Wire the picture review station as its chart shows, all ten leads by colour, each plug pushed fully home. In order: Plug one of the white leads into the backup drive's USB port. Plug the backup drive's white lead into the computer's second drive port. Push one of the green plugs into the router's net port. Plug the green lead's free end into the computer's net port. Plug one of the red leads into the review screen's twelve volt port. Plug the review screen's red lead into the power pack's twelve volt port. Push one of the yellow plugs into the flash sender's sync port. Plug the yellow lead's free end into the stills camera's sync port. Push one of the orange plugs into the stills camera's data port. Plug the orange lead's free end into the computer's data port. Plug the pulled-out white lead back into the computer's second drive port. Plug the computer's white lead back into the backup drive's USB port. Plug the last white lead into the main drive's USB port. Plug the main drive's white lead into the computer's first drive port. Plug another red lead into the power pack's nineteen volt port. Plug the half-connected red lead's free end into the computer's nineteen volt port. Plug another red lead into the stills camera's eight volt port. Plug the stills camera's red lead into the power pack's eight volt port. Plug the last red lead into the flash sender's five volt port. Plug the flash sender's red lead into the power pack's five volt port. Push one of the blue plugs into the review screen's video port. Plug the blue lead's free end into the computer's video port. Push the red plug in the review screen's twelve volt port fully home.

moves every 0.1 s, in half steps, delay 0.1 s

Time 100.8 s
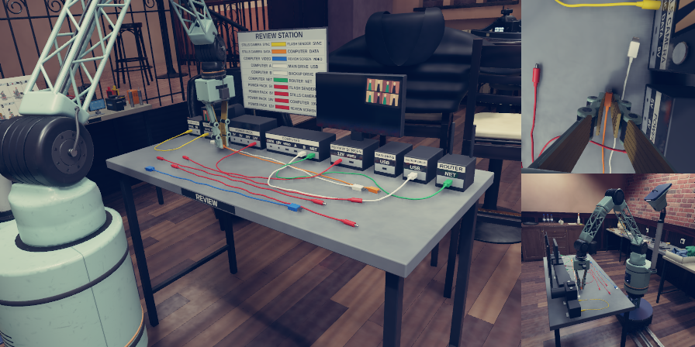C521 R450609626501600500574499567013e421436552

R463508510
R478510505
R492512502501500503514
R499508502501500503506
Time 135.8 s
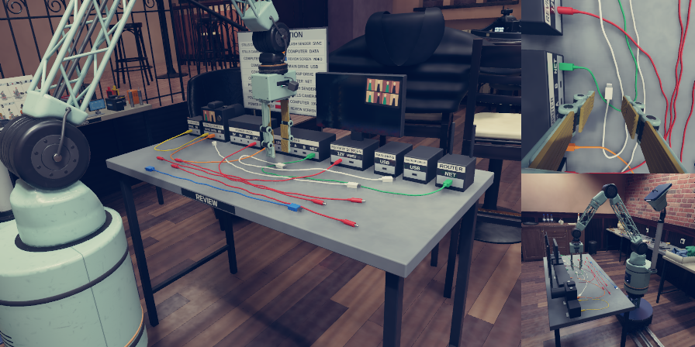C521 R504603567500600500426500432054e452425517

R497542498500490500500
R498536499
R500524500
R500510500
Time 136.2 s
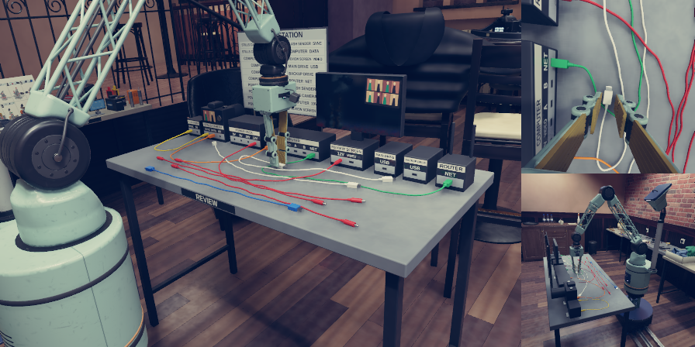C521 R504610567499600500430499429027e455429520

R500504500
hold
R500500500500500500473
hold
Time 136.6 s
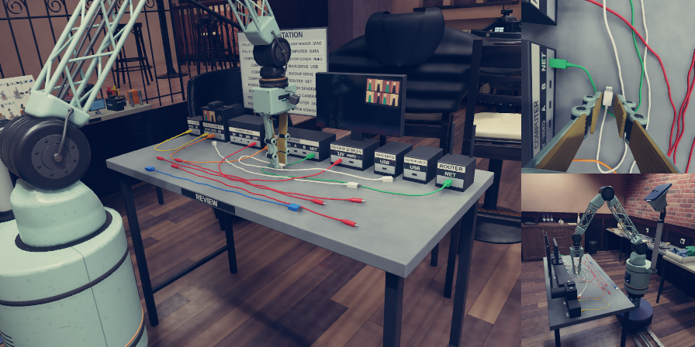C521 R504611567500600500429500429027e455429520

hold
hold
hold
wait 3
R500488500
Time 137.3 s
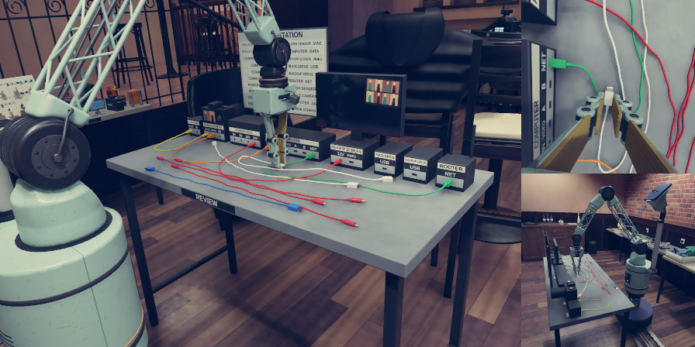C521 R504611567500600500429500429016e455429520

R500472500500498500500
R502450501500488500500
R504438500500476500500
R507456500500458500500
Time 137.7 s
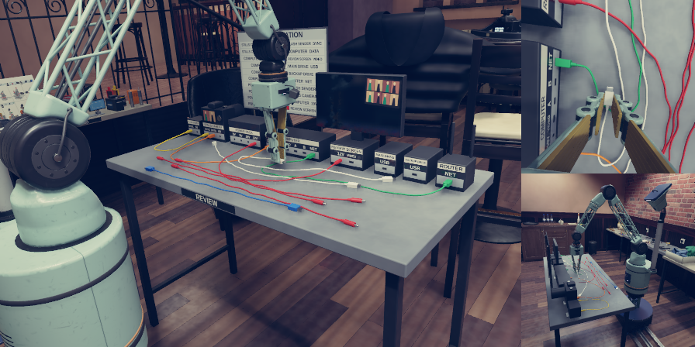C521 R504603567500600500434500425016e451424516

R512484500499442502500
R515502502499434502500
R515502502500432500500
R515502502501432498500
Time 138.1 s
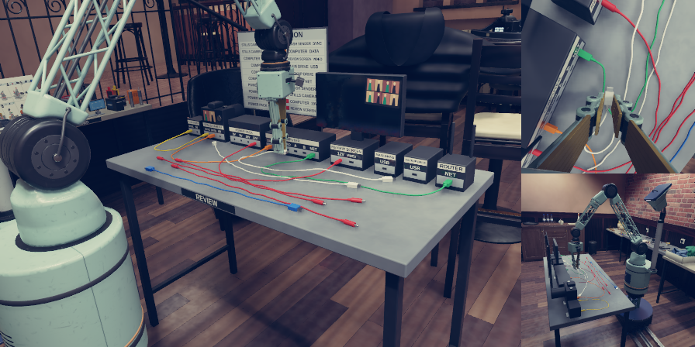C521 R506599567499600500473500404016e452424515

R513502501499434497500
R513500501498434499500
R512500503500432500500
R515502502500432500500
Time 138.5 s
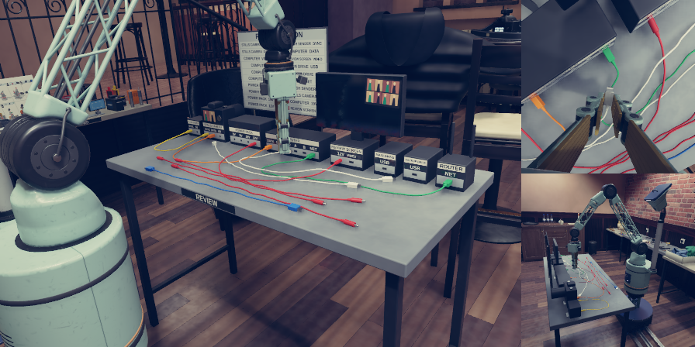C521 R509599568500600500524500403016e453425515

R515502502501434498500
R523508512501440498500
R532516520500448500500
R537526528498470499500
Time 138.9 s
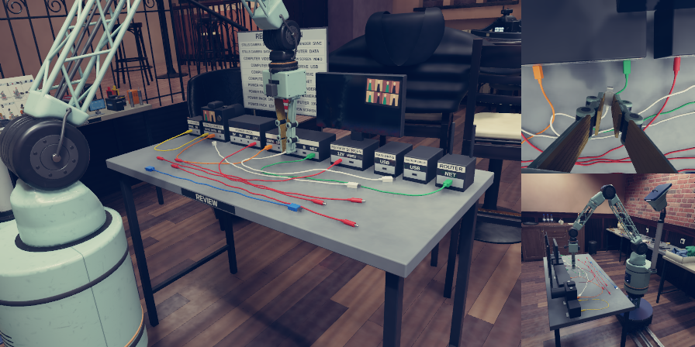C521 R514600569500600500566500425016e457428517

R534528528501490498500
R524522522
R513516513
R504508505501500498500
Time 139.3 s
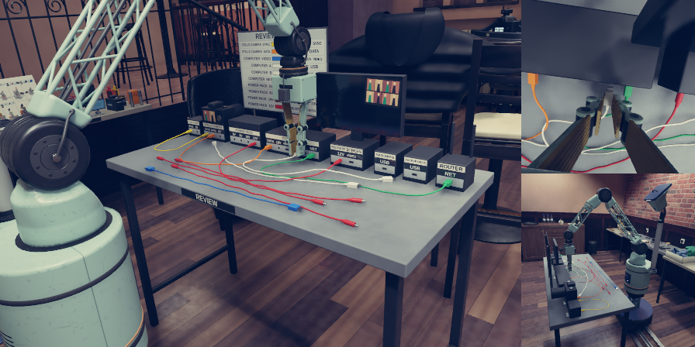C521 R520606575499600500573500432016e462434522

hold
hold
R504498505
R508498510500498500500
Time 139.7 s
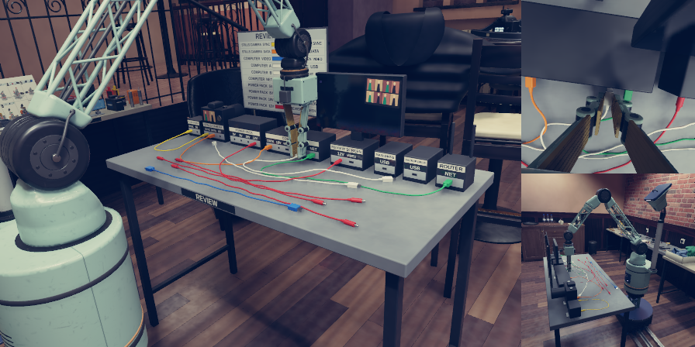C521 R521606575500600500573500432016e462434522

R509498513
R508500510
R508498510
R511500512
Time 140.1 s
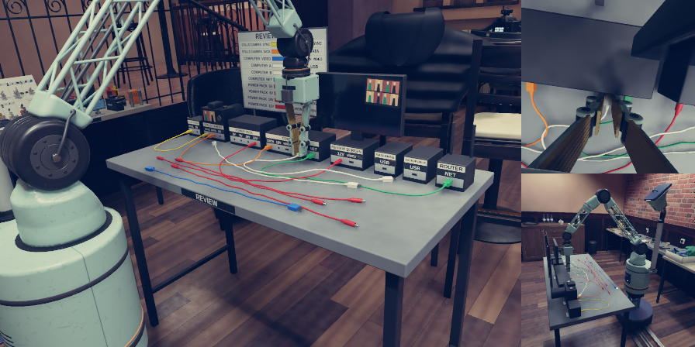C521 R522606577499600499574500432016e463436523

R513500513
R515500514
R510500511
hold
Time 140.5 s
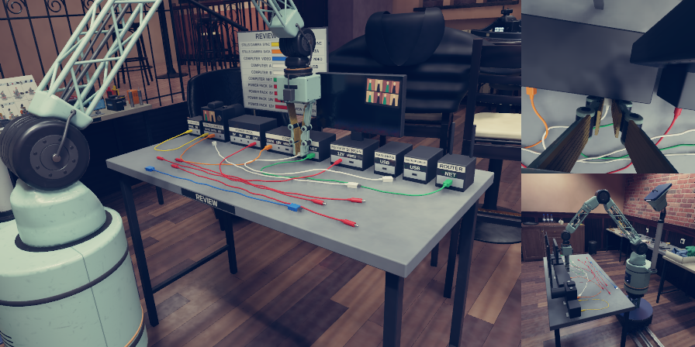C521 R523606578498600498574500432016e464437524

hold
R503500502
R499500497
R498500496
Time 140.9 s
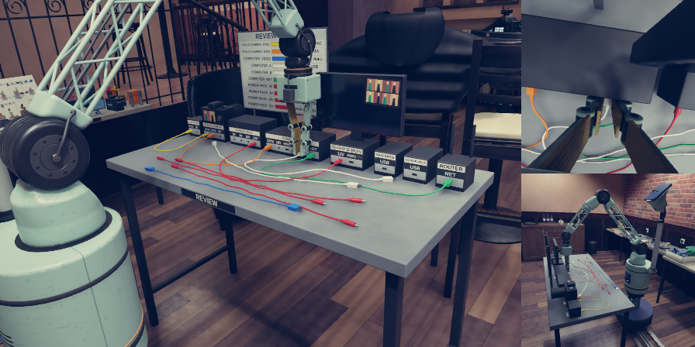C521 R523606578500600499574500432016e463436523

hold
hold
R497498498499500502515
R497498498500500500508
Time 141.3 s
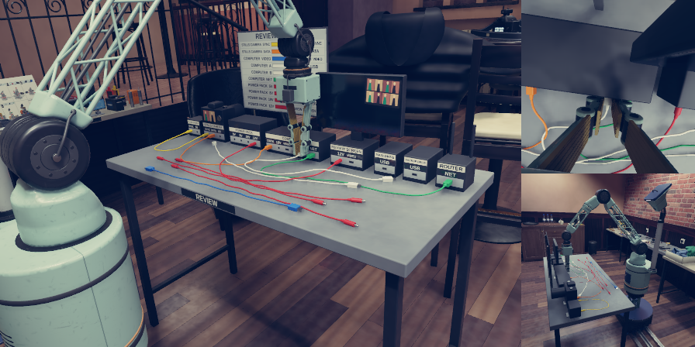C521 R523606578500600500574500432016e463436523

R497498498500500500500
hold
R501494498
R499484497
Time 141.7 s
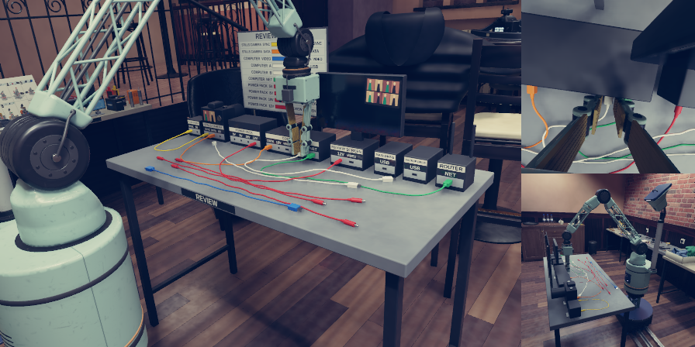C521 R523606578500600500574500432024e462435523

R496472483
R494464461
R503468431500500500532
R522484408
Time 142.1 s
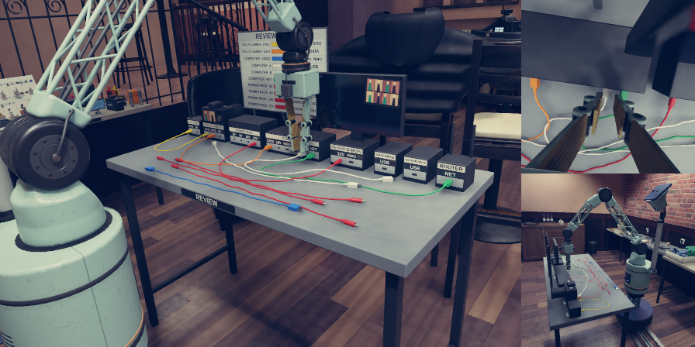C521 R522599572500600500574500432024e459429516

R547500399
R567502408
R584502415
R589502419
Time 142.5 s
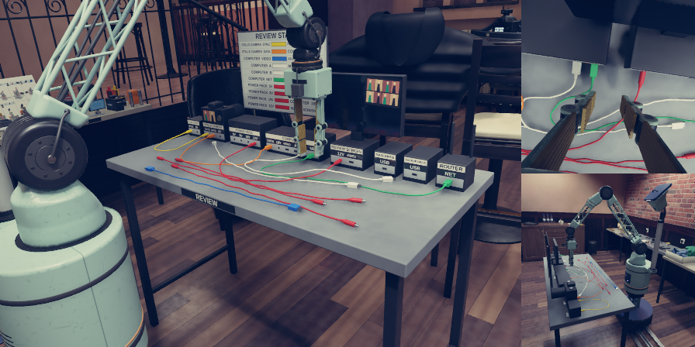C521 R533598551500600501574501432056e467429504

R590502420
R589502419
R589504421
R590502424
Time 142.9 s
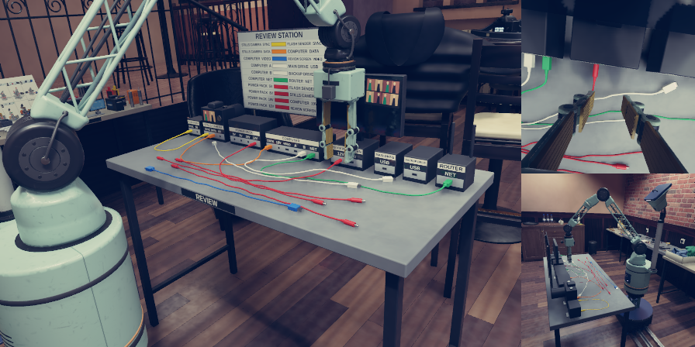C521 R552599534499600501574502432056e478433495

R590502436
R588504454
R579502476
R566502492
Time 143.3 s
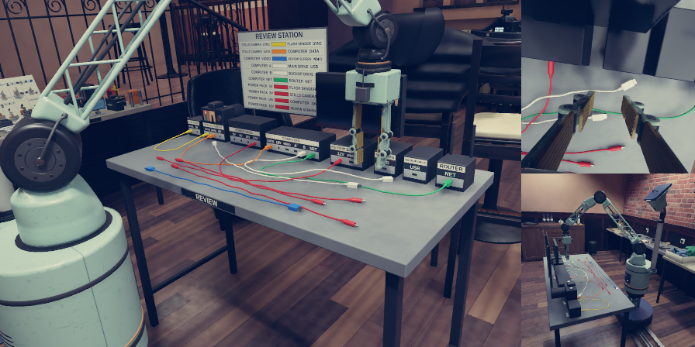C521 R571599521498600501574502432056e489440489

R548500502498498496500
R531502503
R517500503
hold
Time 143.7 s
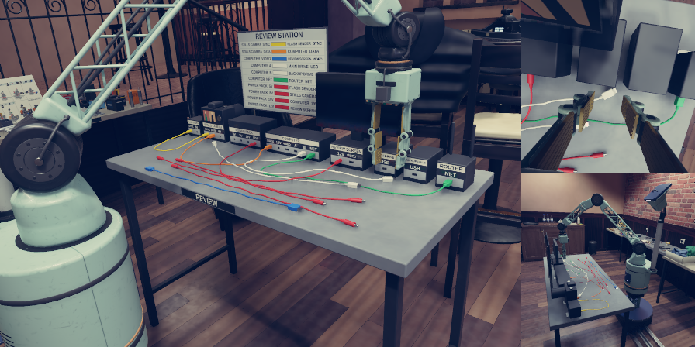C521 R580599521499600500574501433056e493444489

hold
hold
hold
R490500494500502500464
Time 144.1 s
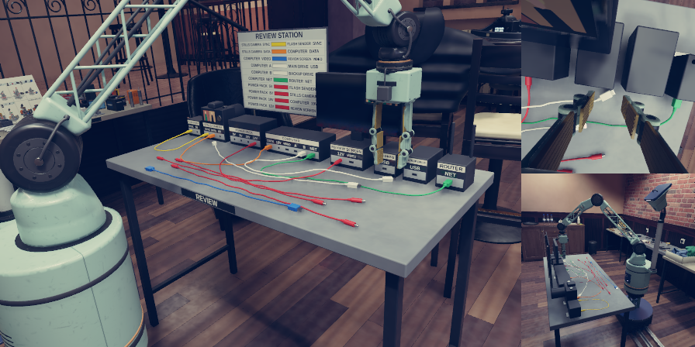C521 R581599522500600500574500433056e492443490

R478500486500504500500
R462498478501518498500
R449498475500536500500
R459498486500556500500
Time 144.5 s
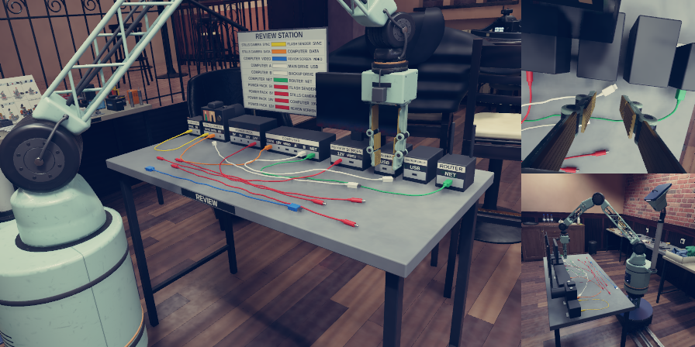C521 R574599518500600500567500426036e488438487

R478500501499572502500
R489502507499578502500
R492504509501578503500
R491502511501576503500
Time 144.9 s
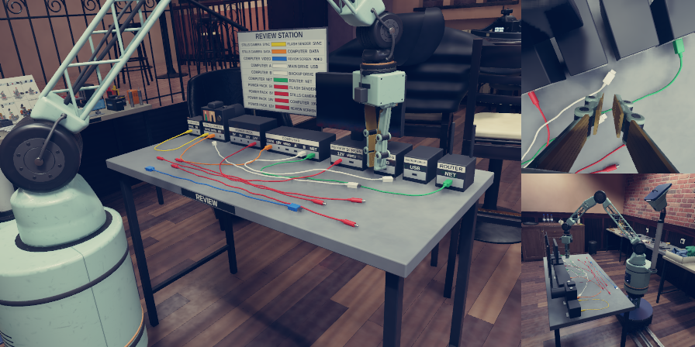C521 R569599518501600500519500402020e486437488

R492502509499576502500
R491502511500574500500
R493506515500568500500
R500520523500546500500
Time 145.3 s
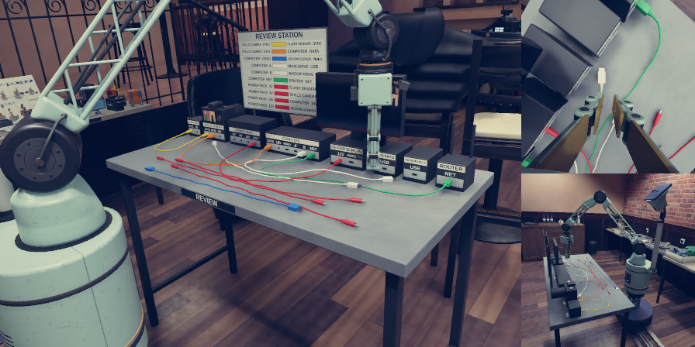C521 R568600520500600500463500407020e485437489

R506536532500524500500
R505546522
R502542508
R500534500
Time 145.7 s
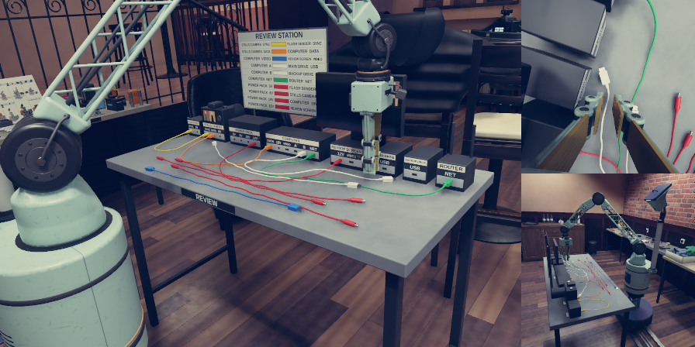C521 R568608525500600499448499415020e490442494

R498522499
hold
R500502500501500498480
hold
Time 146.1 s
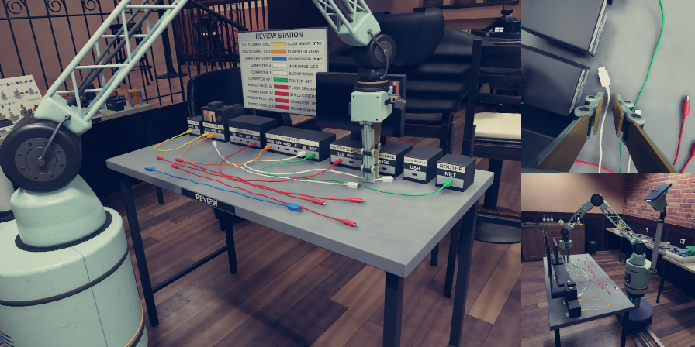C521 R568612525500600500448500414020e491443494

hold
hold
hold
hold
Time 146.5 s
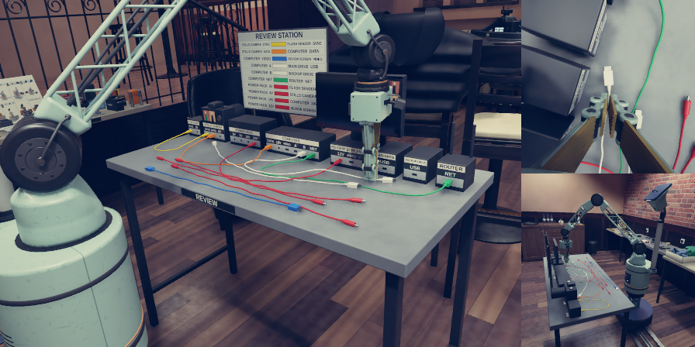C521 R568612525501600500448500414003e491443494

R492496497
R480490497
R465490495
R458496495
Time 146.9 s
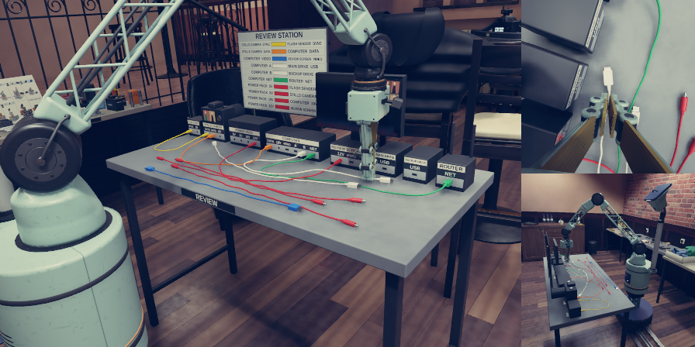C521 R564610524501600500448501414003e488440493

R465504495501500503500
R482506496
R494504499
hold
